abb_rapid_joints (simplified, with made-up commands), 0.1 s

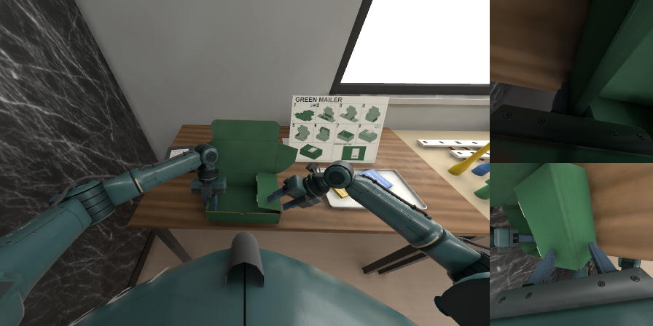R joints 26 45 -40 113 74 -70 47, 400 -114 85, 9 61 -79, -4 -79 -61, 62. L joints 56 25 -74 78 79 -100 49, 411 122 27, -40 1 -91, -4 -100 1, 13. Torso joints 413. Base. Head 0 45. Camera 108 -1 563, 71 0 -71, 0 -100 0
T_ROB_R: MoveAbsJ [25.5,44.9,-40.1,113.2,73.9,-70.1,46.9], v10, fine, tool0;
T_ROB_R: g_MoveTo 61.7;
T_ROB_L: MoveAbsJ [56.5,24.7,-73.9,78.4,78.7,-100.3,48.9], v10, fine, tool0;
T_ROB_L: g_MoveTo 13.1;
Set_torso [413.0];
Set_base [0.0,0.0,0.0];
Set_head [0.0,45.1];

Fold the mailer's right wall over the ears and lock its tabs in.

T_ROB_R: MoveAbsJ [31.1,41.3,-44.4,112.0,69.8,-77.3,51.6], v300, fine, tool0;
T_ROB_L: MoveAbsJ [55.6,23.2,-74.6,74.1,80.2,-101.3,46.7], v200, fine, tool0;
Set_torso [411.8];
Set_base [0.1,0.0,0.0];
Set_head [0.1,45.0];
